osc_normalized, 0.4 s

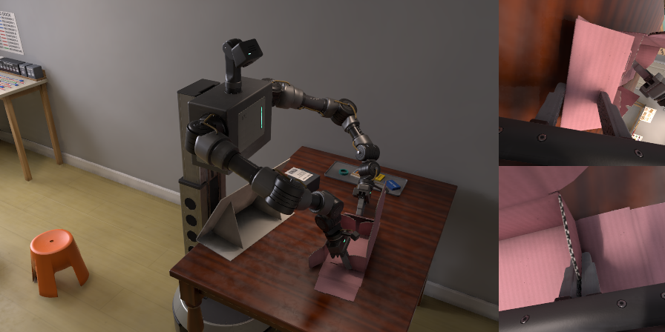R 615 -116 18, 46 4 -88, 9 -100 0, 3. L 561 177 46, 11 -76 -64, 2 -65 76, 45. Base. Camera 921 -1432 1184, -42 76 -50, 87 49 1

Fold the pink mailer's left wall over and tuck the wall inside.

[0.000, 0.000, 0.000, 0.000, 0.000, 0.000, 0.93, 0.018, -0.204, 0.192, 0.138, -0.088, 0.011, 0.19, 0.000, 0.000, 0.000]
